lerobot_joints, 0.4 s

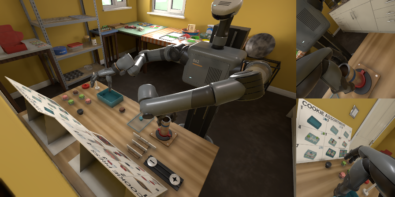R joints -2 70 0 128 19 -84 83, 536 -447 168, 31 -14 -94, 63 -71 31, 86, tips 16 -5 124, 28 97 125, 6 98 125, -13 40 67. L joints 102 26 -105 67 -43 100 32, 454 -21 112, 0 -1 -100, 94 -34 0, 57, tips 16 -10 123, 27 -83 124, 6 -83 125, -13 -40 66. Torso joints 573. Base. Camera 893 229 647, -60 -51 -62, -66 75 2
{"right_j1.pos": -2.2, "right_j2.pos": 70.4, "right_j3.pos": -0.5, "right_j4.pos": 127.7, "right_j5.pos": 19.1, "right_j6.pos": -84.1, "right_j7.pos": 83.1, "right_grip.pos": 89, "right_thumb_x.pos": 16.4, "right_thumb_y.pos": -4.8, "right_thumb_z.pos": 123.7, "right_index_x.pos": 28.2, "right_index_y.pos": 97.2, "right_index_z.pos": 125.0, "right_middle_x.pos": 5.6, "right_middle_y.pos": 97.6, "right_middle_z.pos": 124.7, "right_ring_x.pos": -13.1, "right_ring_y.pos": 40.3, "right_ring_z.pos": 66.7, "left_j1.pos": 102.4, "left_j2.pos": 25.7, "left_j3.pos": -105.0, "left_j4.pos": 67.0, "left_j5.pos": -43.1, "left_j6.pos": 100.3, "left_j7.pos": 31.6, "left_grip.pos": 59, "left_thumb_x.pos": 16.4, "left_thumb_y.pos": -9.9, "left_thumb_z.pos": 123.4, "left_index_x.pos": 26.9, "left_index_y.pos": -83.2, "left_index_z.pos": 124.5, "left_middle_x.pos": 5.6, "left_middle_y.pos": -83.0, "left_middle_z.pos": 124.6, "left_ring_x.pos": -13.1, "left_ring_y.pos": -40.1, "left_ring_z.pos": 66.3, "t1.pos": 573.0, "forward.pos": 0.0, "left.pos": 0.0, "turn_left.pos": 0.0}

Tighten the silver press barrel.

{"right_j1.pos": -2.2, "right_j2.pos": 70.4, "right_j3.pos": -0.5, "right_j4.pos": 127.7, "right_j5.pos": 19.1, "right_j6.pos": -84.1, "right_j7.pos": 83.1, "right_grip.pos": 90, "right_thumb_x.pos": 16.5, "right_thumb_y.pos": -5.5, "right_thumb_z.pos": 123.7, "right_index_x.pos": 27.8, "right_index_y.pos": 97.4, "right_index_z.pos": 125.0, "right_middle_x.pos": 5.6, "right_middle_y.pos": 98.1, "right_middle_z.pos": 124.6, "right_ring_x.pos": -13.2, "right_ring_y.pos": 40.4, "right_ring_z.pos": 66.3, "left_j1.pos": 102.4, "left_j2.pos": 25.7, "left_j3.pos": -104.9, "left_j4.pos": 67.0, "left_j5.pos": -43.2, "left_j6.pos": 100.3, "left_j7.pos": 31.4, "left_grip.pos": 36, "left_thumb_x.pos": 16.5, "left_thumb_y.pos": -22.4, "left_thumb_z.pos": 123.4, "left_index_x.pos": 25.8, "left_index_y.pos": -70.9, "left_index_z.pos": 124.5, "left_middle_x.pos": 5.6, "left_middle_y.pos": -70.7, "left_middle_z.pos": 124.6, "left_ring_x.pos": -13.3, "left_ring_y.pos": -40.1, "left_ring_z.pos": 66.4, "t1.pos": 573.0, "forward.pos": 0.0, "left.pos": 0.0, "turn_left.pos": 0.0}
